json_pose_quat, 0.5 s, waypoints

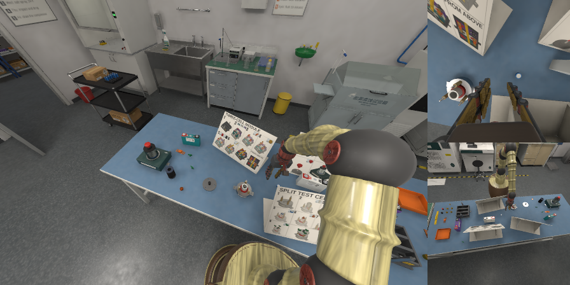R 548 -42 137, 0 1 -100, 16 -99 -1, 41. Base. Camera 54 209 918, 65 15 -75, 22 -97 0
{"arm": {"position": [0.548, -0.042, 0.137], "rotation": [0.003, -0.997, -0.078, 0.001], "gripper": 0.041}, "base": [0.000, 0.000, 0.000]}

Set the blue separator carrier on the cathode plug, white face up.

{"arm": {"position": [0.555, -0.119, 0.060], "rotation": [-0.001, -0.996, -0.087, 0.001]}}
